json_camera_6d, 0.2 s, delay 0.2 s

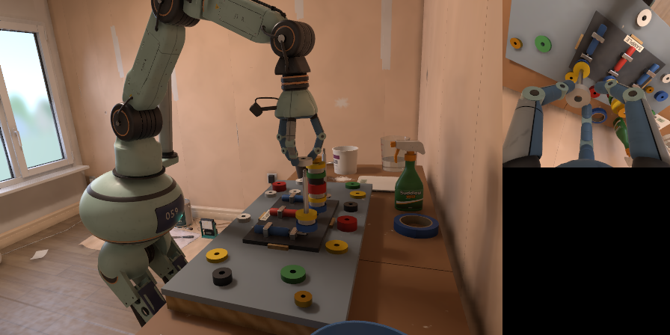R 108 -25 751, 8 96 26, 39 -27 88, 37, tips 0 -28 146, 20 11 145, -24 15 146. Base. Camera 1196, -8 -96 -25
{"arm": {"position": [0.108, -0.025, 0.751], "rotation": [-0.918, -0.026, 0.395, 0.387, -0.270, 0.882], "gripper": 0.037, "thumb": [0.000, -0.028, 0.146], "index": [0.020, 0.011, 0.145], "middle": [-0.024, 0.015, 0.146]}, "base": [0.000, 0.000, 0.000]}

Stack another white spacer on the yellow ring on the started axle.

{"arm": {"position": [0.111, 0.007, 0.760], "rotation": [-0.918, -0.025, 0.395, 0.387, -0.270, 0.882], "gripper": 0.023, "thumb": [0.000, -0.026, 0.145], "index": [0.020, 0.011, 0.146], "middle": [-0.022, 0.012, 0.146]}, "base": [0.000, 0.000, 0.000]}
